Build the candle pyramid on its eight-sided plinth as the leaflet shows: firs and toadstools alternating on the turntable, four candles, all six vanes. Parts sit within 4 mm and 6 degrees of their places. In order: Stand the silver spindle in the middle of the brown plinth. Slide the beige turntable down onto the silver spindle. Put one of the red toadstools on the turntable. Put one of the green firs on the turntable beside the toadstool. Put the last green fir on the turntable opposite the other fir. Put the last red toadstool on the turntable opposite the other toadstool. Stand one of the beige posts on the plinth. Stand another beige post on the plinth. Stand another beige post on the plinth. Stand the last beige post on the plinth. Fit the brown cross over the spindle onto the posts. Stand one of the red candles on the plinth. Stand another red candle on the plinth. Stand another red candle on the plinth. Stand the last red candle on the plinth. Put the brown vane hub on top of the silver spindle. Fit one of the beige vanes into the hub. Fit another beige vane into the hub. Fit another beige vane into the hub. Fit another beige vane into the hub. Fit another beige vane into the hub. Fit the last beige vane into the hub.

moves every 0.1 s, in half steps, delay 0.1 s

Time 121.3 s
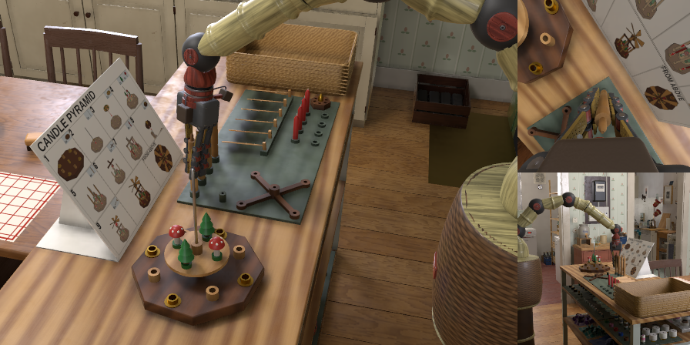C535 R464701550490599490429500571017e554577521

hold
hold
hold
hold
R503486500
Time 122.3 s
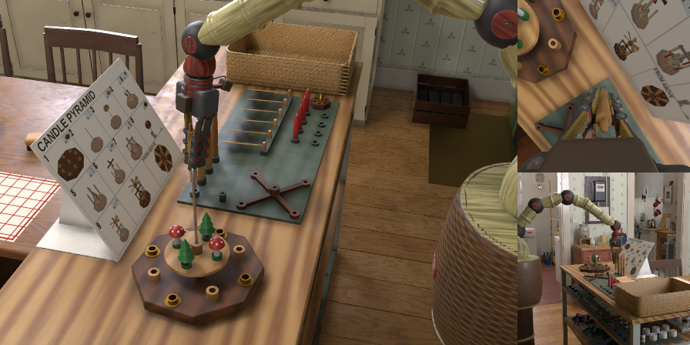C535 R464693549490599491429500570016e556572520

R483442404499478498500
R480454389500472500500
R479464382500470500500
R478468380500470500500
R479472382498470501500
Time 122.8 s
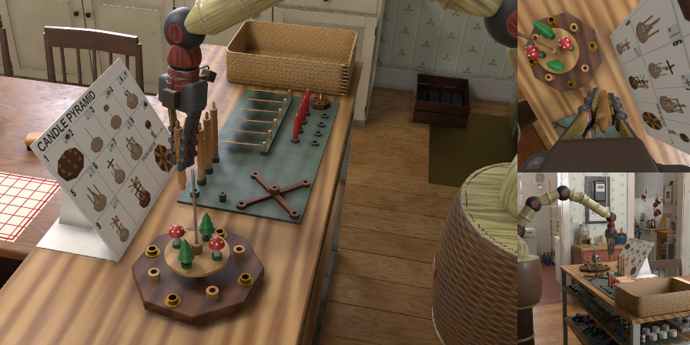C535 R459679524493599489416500554016e557565507

R479472382498470501500
R479474382498470501500
R479480385497470500500
R483502394497472500500
R485524407498476501500
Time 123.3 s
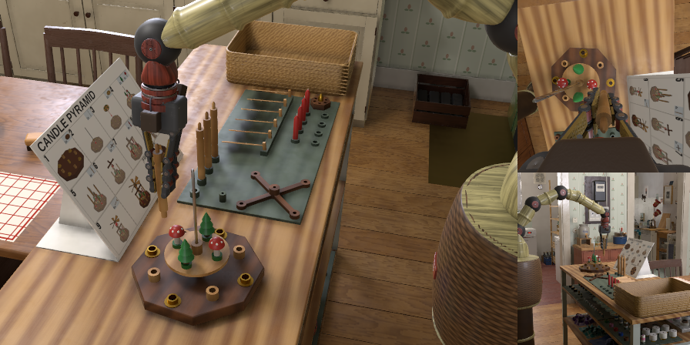C535 R453673491496599488404500528016e554565492

R489546434498482501500
R494556457498488501500
R500554480
R503538493
R503518500
